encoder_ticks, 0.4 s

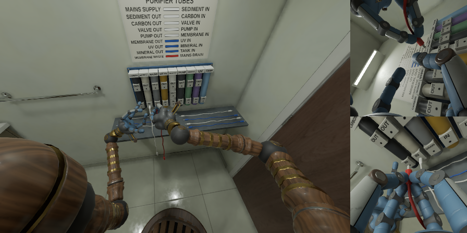R joints 18 63 -93 124 -2 -66 -111, 610 271 1111, 70 67 -25, -19 -16 -97, 8, tips 0 -13 179, 15 1 179, 0 14 179, -13 0 179. L joints 91 6 -54 102 127 -83 -70, 579 357 1094, 48 -69 54, 22 -50 -84, 24, tips 0 22 179, 145 0 158, 0 -22 179, -145 0 159. Torso joints 338. Base. Head 15 44. Camera 115 23 1587, 69 19 -70, 26 -97 0
2250,2765,992,3457,2025,1302,789,8,0,-13,179,15,1,179,0,14,179,-13,0,179,3086,2111,1431,3213,3491,1106,1249,24,0,22,179,145,0,158,0,-22,179,-145,0,159,338,0,0,2048,2219,2548

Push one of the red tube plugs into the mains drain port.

2180,2829,959,3337,2072,1283,714,0,0,1,170,-10,0,164,0,-9,165,8,0,166,3086,2108,1572,3372,3201,1040,1572,24,0,22,179,145,0,158,0,-22,179,-145,0,158,338,0,0,2048,2218,2548
